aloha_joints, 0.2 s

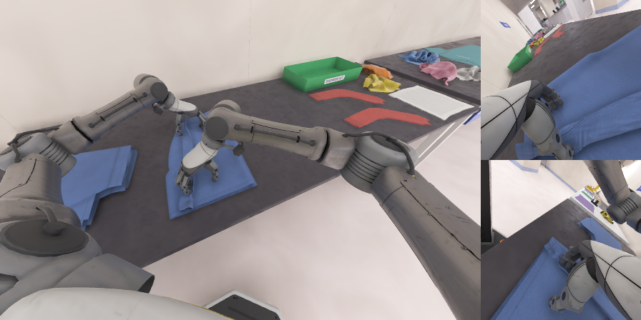R joints 81 5 -68 93 98 -70 -37, 412 258 21, 4 -4 -100, -70 71 -6, 69, tips 13 14 134, 23 100 133, 6 97 134, -11 89 132. L joints 33 69 -23 98 88 -67 -20, 646 432 19, 0 0 -100, -71 70 0, 77, tips 11 -1 132, 25 -95 134, 6 -94 134, -11 -89 132. Torso joints 586. Base. Head 20 46. Camera 131 30 486, 65 24 -72, 34 -94 0
[0.575, 1.202, -0.397, 1.713, 1.530, -1.161, -0.348, 0.75, 0.011, -0.001, 0.132, 0.025, -0.095, 0.134, 0.006, -0.094, 0.134, -0.011, -0.089, 0.132, 1.420, 0.091, -1.180, 1.621, 1.710, -1.214, -0.640, 0.66, 0.013, 0.014, 0.134, 0.023, 0.100, 0.133, 0.006, 0.097, 0.134, -0.011, 0.089, 0.132, 0.586, 0.000, 0.000, 0.000, 0.350, 0.800]

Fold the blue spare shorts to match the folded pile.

[0.567, 1.207, -0.392, 1.717, 1.534, -1.159, -0.349, 0.42, 0.013, -0.030, 0.132, 0.024, -0.075, 0.134, 0.006, -0.081, 0.134, -0.011, -0.082, 0.132, 1.423, 0.081, -1.188, 1.619, 1.705, -1.214, -0.632, 0.69, 0.012, 0.013, 0.134, 0.024, 0.099, 0.134, 0.007, 0.101, 0.135, -0.011, 0.089, 0.132, 0.586, 0.000, 0.000, 0.000, 0.349, 0.799]
